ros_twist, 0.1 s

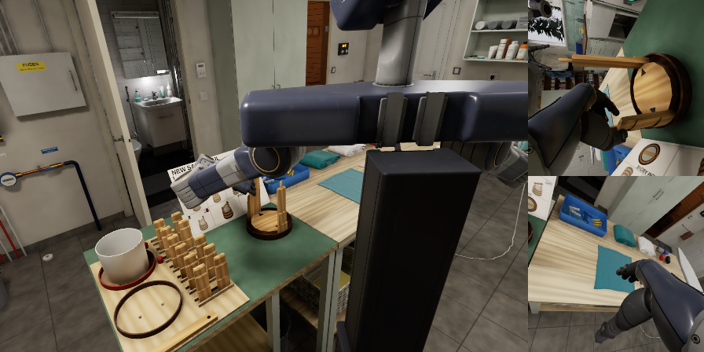R 501 -199 1232, 0 0 -100, 95 30 0, 96, tips 15 -12 123, 21 106 124, 4 106 125, -13 107 122, -28 104 102. L 547 333 1032, 59 -26 -76, 39 92 -1, 14, tips 15 -26 125, 15 -68 125, 6 -42 73, -10 -41 64, -22 -40 58. Base. Camera -516 212 1645, 89 5 -45, 3 -100 -4

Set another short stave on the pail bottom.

right_twist: {linear: {x: 0.000, y: 0.000, z: 0.000}, angular: {x: 0.00, y: 0.00, z: 0.00}}
right_gripper: {position: 0.096}
right_thumb: {thumb_x: 0.000, thumb_y: 0.000, thumb_z: 0.000}
right_index: {index_x: 0.000, index_y: 0.000, index_z: 0.000}
right_middle: {middle_x: 0.000, middle_y: 0.000, middle_z: 0.000}
right_ring: {ring_x: 0.000, ring_y: 0.000, ring_z: 0.000}
right_little: {little_x: 0.000, little_y: 0.000, little_z: 0.000}
left_twist: {linear: {x: -0.023, y: 0.044, z: 0.050}, angular: {x: 0.01, y: 0.11, z: 0.52}}
left_gripper: {position: 0.014}
left_thumb: {thumb_x: 0.000, thumb_y: 0.000, thumb_z: 0.000}
left_index: {index_x: 0.000, index_y: 0.000, index_z: 0.000}
left_middle: {middle_x: 0.000, middle_y: 0.000, middle_z: 0.000}
left_ring: {ring_x: 0.000, ring_y: 0.000, ring_z: 0.000}
left_little: {little_x: 0.008, little_y: 0.003, little_z: 0.011}
cmd_vel: {linear: {x: 0.000, y: 0.000}, angular: {z: 0.00}}
